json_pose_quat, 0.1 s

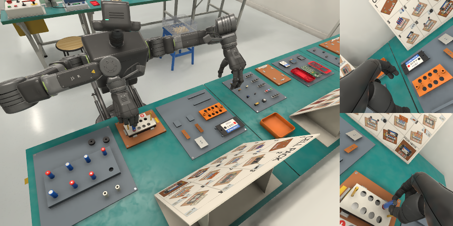R 521 -95 75, 1 0 -100, 100 0 1, 2, tips 15 34 124, 16 58 126, 6 45 63, -10 43 56, -22 42 51. L 553 339 147, 0 0 -100, -100 0 0, 73, tips 15 -3 124, 24 -91 125, 6 -91 125, -10 -41 66, -21 -39 60. Base. Camera 960 -217 639, -55 37 -75, 50 86 5
{"right": {"position": [0.521, -0.095, 0.075], "rotation": [0.003, 0.707, 0.707, 0.002], "gripper": 0.002, "thumb": [0.015, 0.034, 0.124], "index": [0.016, 0.058, 0.126], "middle": [0.006, 0.045, 0.063], "ring": [-0.010, 0.043, 0.056], "little": [-0.022, 0.042, 0.051]}, "left": {"position": [0.553, 0.339, 0.147], "rotation": [0.001, -0.707, 0.707, -0.001], "gripper": 0.073, "thumb": [0.015, -0.003, 0.124], "index": [0.024, -0.091, 0.125], "middle": [0.006, -0.091, 0.125], "ring": [-0.010, -0.041, 0.066], "little": [-0.021, -0.039, 0.060]}, "base": [0.000, 0.000, 0.000]}

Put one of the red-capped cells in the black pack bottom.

{"right": {"position": [0.522, -0.096, 0.071], "rotation": [0.004, 0.707, 0.707, 0.003], "gripper": 0.000, "thumb": [0.016, 0.046, 0.120], "index": [0.018, 0.047, 0.122], "middle": [0.006, 0.044, 0.063], "little": [-0.022, 0.041, 0.051]}, "left": {"position": [0.553, 0.338, 0.148], "gripper": 0.074, "thumb": [0.015, -0.002, 0.124], "ring": [-0.010, -0.041, 0.065]}}
